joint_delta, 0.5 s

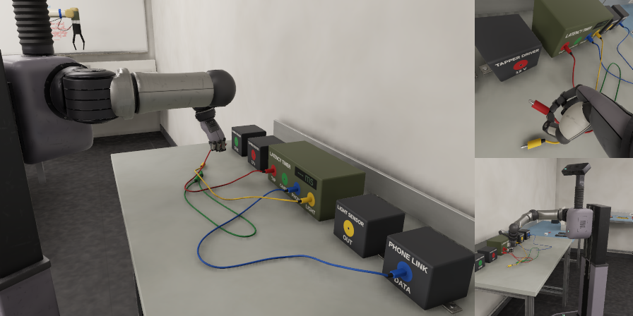R joints 89 24 80 83 76 89 -7, 555 -47 895, 33 33 -88, -24 -88 -42, 0, tips 14 30 91, 16 43 92, 6 38 53, -8 36 47. Torso joints 784. Base. Camera -336 -860 1292, 73 60 -33, 63 -78 -1

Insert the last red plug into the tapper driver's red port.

R456497510398520462629501t502506497i501494496m500500500r500500500 B500500500
